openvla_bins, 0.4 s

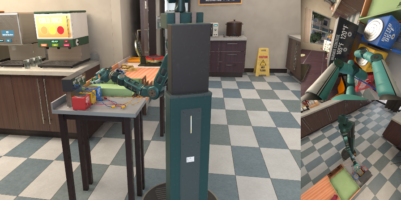R -410 -143 2047, -85 26 46, 31 95 2, 29, tips 0 29 107, 17 10 152, -17 10 152. Base. Camera 645, -2 -95 -30

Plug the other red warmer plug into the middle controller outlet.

165 152 155 120 180 125 50 128 128 128 128 128 128 128 128 128 128 128 128
